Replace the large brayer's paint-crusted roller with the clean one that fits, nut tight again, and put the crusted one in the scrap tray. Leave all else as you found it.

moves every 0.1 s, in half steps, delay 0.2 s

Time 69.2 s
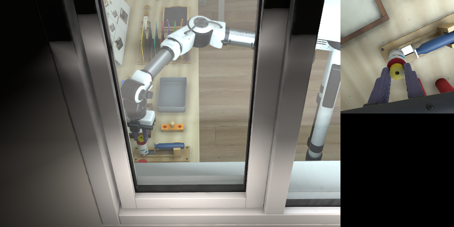C547 R452837534500600500599500484024e506779606

R500500500500386500500
R503500499500384500500
R503500499498384499500
R500500500497386501500
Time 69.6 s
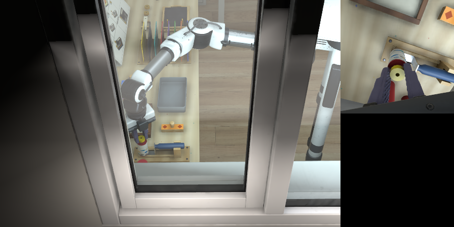C547 R452837534500600500580500559024e506781607

R502500501497384501500
R501500503497384501500
R500500500500384500500
R500498500500386500500
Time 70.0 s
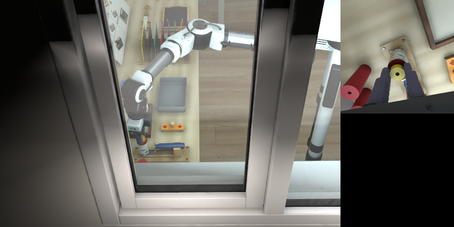C547 R452837534500600500510500599024e506783607

R500500500498384499500
R499500502497384501500
R500500500497386501500
R500500500497386501500
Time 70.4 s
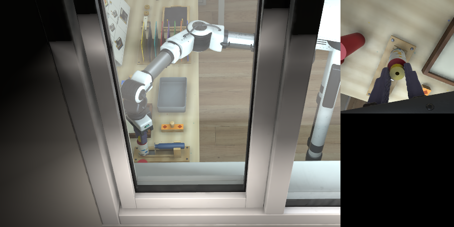C547 R452837534500600500434500575024e506784607

R500500500498384499500
R499500502500384500500
R500500500500384500500
R500500500497384501500
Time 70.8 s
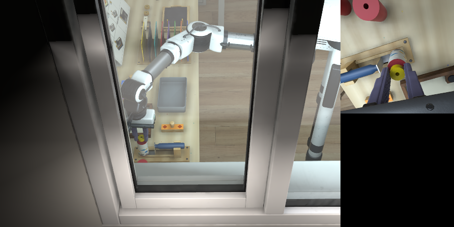C547 R452837534500600500400500502024e506785607

R500500500498384499500
R500500500498384499500
R501498498498386499500
R502498501498386499500
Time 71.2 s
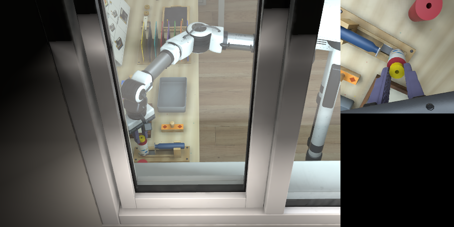C547 R452837534500600500431500427023e505786607

R502500501500384500500
R500500500499384502500
R500500500497384501500
R499498502498392499500
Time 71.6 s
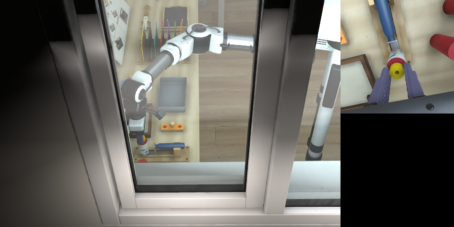C547 R452837534500600500507500400022e505787607

R500494500500430500500
R500490500500472500500
hold
hold
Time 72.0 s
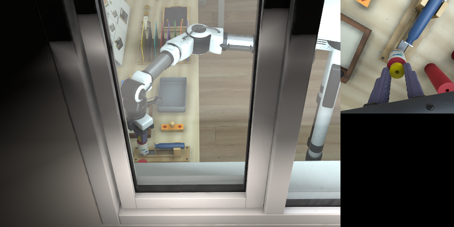C547 R452837534500600500569500428023e505787607

R500498500
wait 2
R500504500
R500508500500500500511
hold
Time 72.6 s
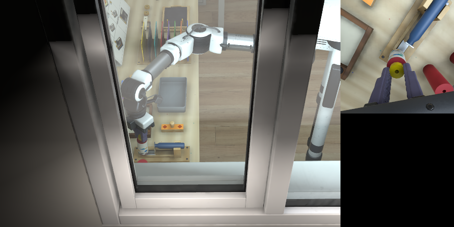C547 R452836534500600500571500430022e505787607

hold
hold
hold
hold
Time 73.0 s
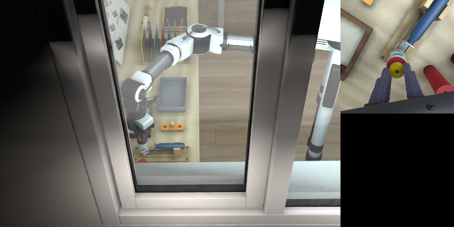C547 R452837534500600500571500430022e505787607

hold
hold
R500502500500546500500
R500502500502592501500e501506503
R500500500502612501500
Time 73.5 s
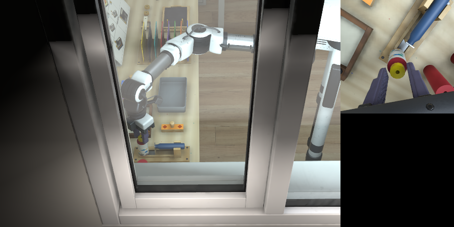C547 R452837534500600500571500430033e505787607

R501500498501612498500
R501500498501612498500
R500500500503614499500
R500500500502614501500
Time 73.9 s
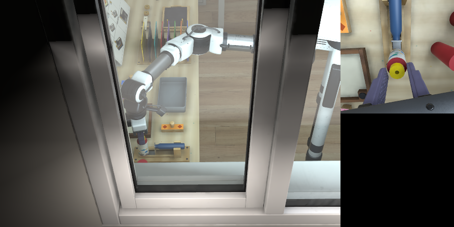C547 R452837534500600500506500400033e505788607

R500500500502612501500
R500500500502612501500
R500500500500614500500
R500500500500614500500
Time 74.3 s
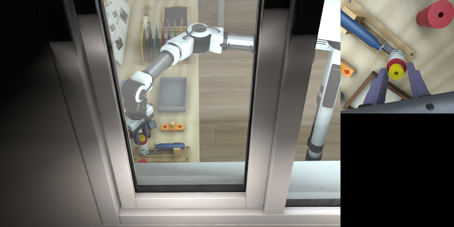C547 R452837534500600500430500428033e505787607

R500500500501612498500
R500500500503612499500e502500501
R500500500502614501500
R500500500502614501500
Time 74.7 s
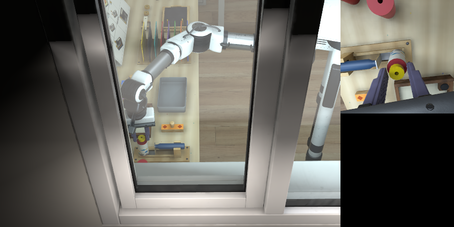C547 R452837534500600500400500503033e506785607

R500498500500612500500
R500500500501612498500
R502502501503612499500
R500500500503614499500
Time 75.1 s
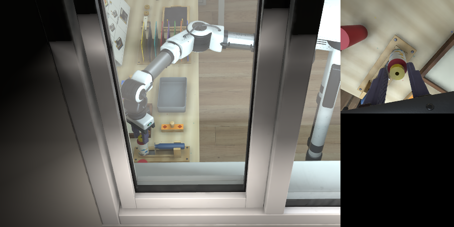C547 R452837534500600500434500576033e506785607

R500498500502614501500
R500500500502612501500
R500502500500612500500e499502502
R500500500501612498500
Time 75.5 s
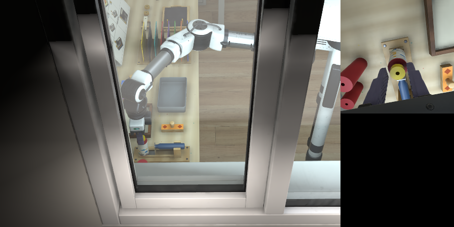C547 R452837534500600500512500599033e506783607

R500500500503614499500
R501500498503614499500
R500500500502612501500
R500500500502612501500
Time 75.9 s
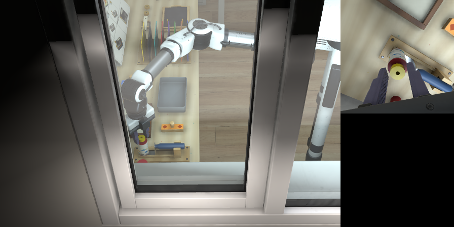C547 R452837534500600500581500559033e506782607

R500498500500606500500
R500500500500568500500
hold
hold
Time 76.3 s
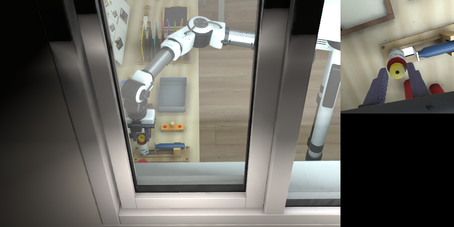C547 R452837533500600500598500482033e506780607

R503500499500500500467
hold
R500498500
hold
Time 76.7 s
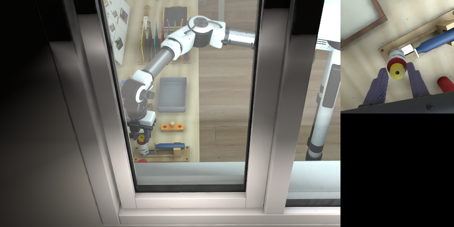C547 R453837534500600500596501471033e507779607

hold
R500500500
R500500500500492500500
R500500500500454500500
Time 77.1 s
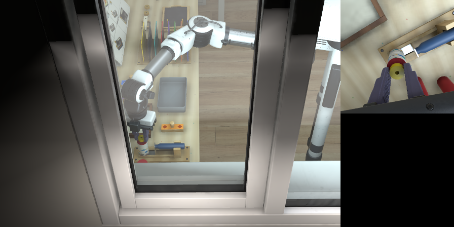C547 R453837534500600500596501471024e507779607

R500500500498412499500
R500500500498390499500
R500498500498386499500
R500498500499384502500
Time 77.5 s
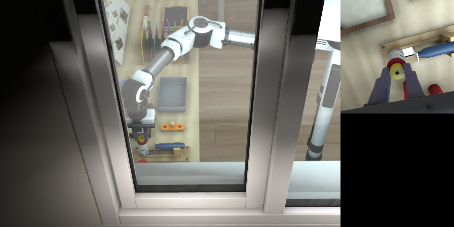C547 R453837534500600500600500503023e506780607

R500498500499384502500
R502498501500384500500
R500498500498386499500
R502498501498384499500
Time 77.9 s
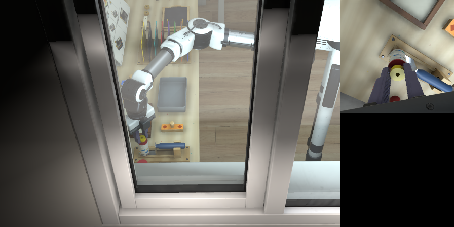C547 R452837534500600500565500576022e506782607

R499498502497384501500
R500496500497384501500
R500496500497386501500
R500496500499384502500
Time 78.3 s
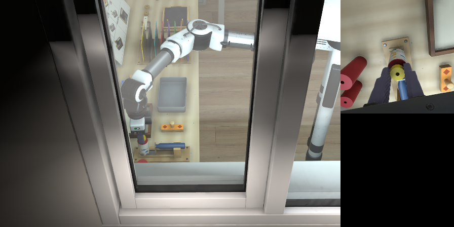C547 R452836534500600500488500599022e506783607

R500494500499384502500
R500496500498384499500
R500496500498392499500
R500496500500430500500
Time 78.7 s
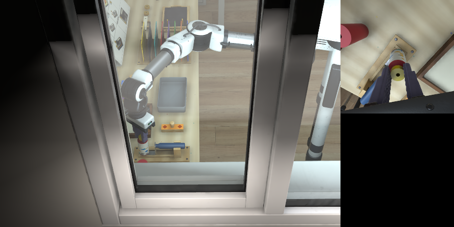C547 R452836534500600500419500558023e506784607

R500496500500472500500
hold
hold
R500500500
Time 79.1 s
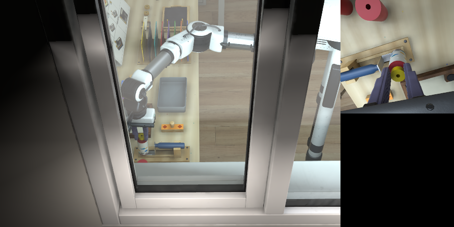C547 R453836533500600500401500511023e506785607

R499502497
R500502496
R501502494500500500510
R500502496
hold
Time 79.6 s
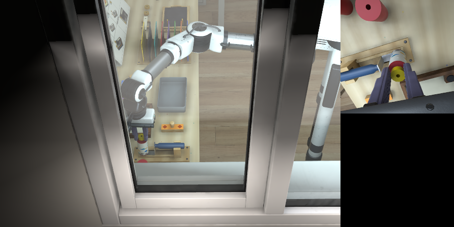C547 R452836533500600500401500511023e506785606

hold
hold
R501502503
R502504505
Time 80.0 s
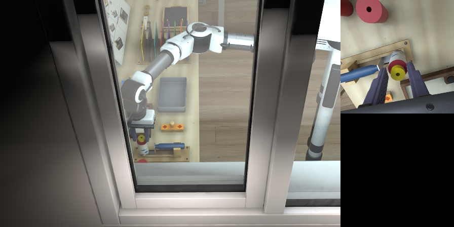C547 R452836532500600500401500511033e505785606

R502504505
R500504504
hold
hold
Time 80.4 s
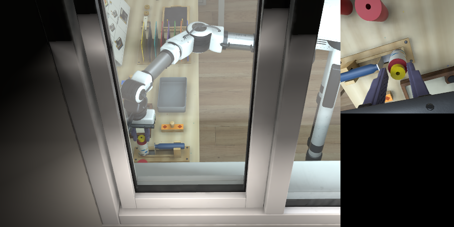C547 R453837533500600500401500511033e506785607

hold
R500500500500500500467
hold
hold
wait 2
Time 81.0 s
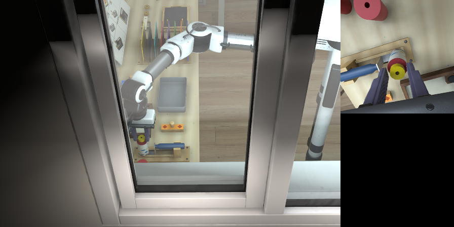C547 R453837534500600500401500511025e506786607

hold
R500500500500524500500
R500500500500568500500
R500500500502600501500e500500500
R500500500503612499500
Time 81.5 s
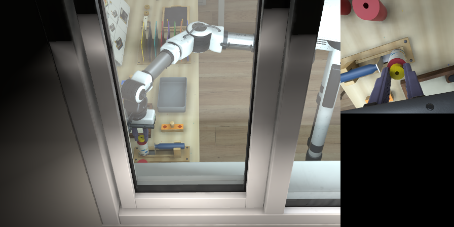C547 R453837534500600500402500517023e506785607

R500500500501614498500
R500500500500614500500
R500500500502614501500
R500500500503614499500
